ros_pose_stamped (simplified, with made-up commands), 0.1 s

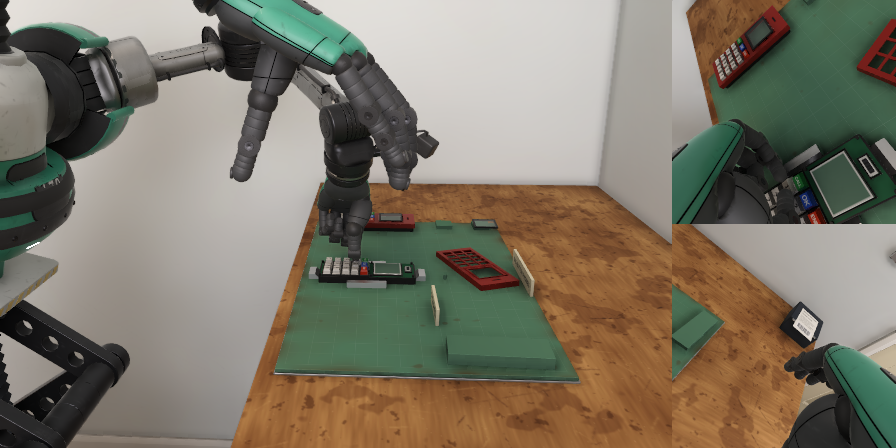R 496 -249 256, 0 0 -100, 100 0 0, 96, tips 15 -12 123, 21 106 124, 4 106 125, -13 107 122, -28 104 102. L 507 159 21, -3 -25 -97, 5 -97 25, 2, tips 17 -34 106, 19 -57 107, 7 -44 66, -10 -41 60, -21 -40 54. Base. Camera 540 -726 365, -6 95 -31, 100 7 0
right_pose: {position: {x: 0.4959, y: -0.2488, z: 0.2557}, orientation: {x: -0.707, y: -0.707, z: 0.000, w: 0.000}}
right_gripper: {position: 0.0960}
right_thumb: {thumb_x: 0.0149, thumb_y: -0.0120, thumb_z: 0.1231}
right_index: {index_x: 0.0211, index_y: 0.1056, index_z: 0.1242}
right_middle: {middle_x: 0.0039, middle_y: 0.1063, middle_z: 0.1253}
right_ring: {ring_x: -0.0125, ring_y: 0.1067, ring_z: 0.1216}
right_little: {little_x: -0.0282, little_y: 0.1044, little_z: 0.1022}
left_pose: {position: {x: 0.5066, y: 0.1586, z: 0.0207}, orientation: {x: 0.992, y: 0.024, z: -0.019, w: 0.125}}
left_gripper: {position: 0.0017}
left_thumb: {thumb_x: 0.0171, thumb_y: -0.0340, thumb_z: 0.1062}
left_index: {index_x: 0.0185, index_y: -0.0569, index_z: 0.1073}
left_middle: {middle_x: 0.0065, middle_y: -0.0445, middle_z: 0.0664}
left_ring: {ring_x: -0.0096, ring_y: -0.0414, ring_z: 0.0596}
left_little: {little_x: -0.0214, little_y: -0.0403, little_z: 0.0541}
base: {forward: 0.0000, left: 0.0000, turn_left: 0.000}

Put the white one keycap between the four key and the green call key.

right_pose: {position: {x: 0.4963, y: -0.2489, z: 0.2555}, orientation: {x: -0.707, y: -0.707, z: 0.000, w: 0.000}}
left_pose: {position: {x: 0.5056, y: 0.1590, z: 0.0237}, orientation: {x: 0.989, y: 0.028, z: -0.090, w: 0.117}}
left_gripper: {position: 0.0000}
left_thumb: {thumb_x: 0.0175, thumb_y: -0.0365, thumb_z: 0.1051}
left_index: {index_x: 0.0186, index_y: -0.0549, index_z: 0.1064}
left_middle: {middle_x: 0.0065, middle_y: -0.0445, middle_z: 0.0663}
left_ring: {ring_x: -0.0096, ring_y: -0.0416, ring_z: 0.0594}
left_little: {little_x: -0.0210, little_y: -0.0403, little_z: 0.0540}
base: {forward: 0.0001, left: -0.0001, turn_left: 0.000}
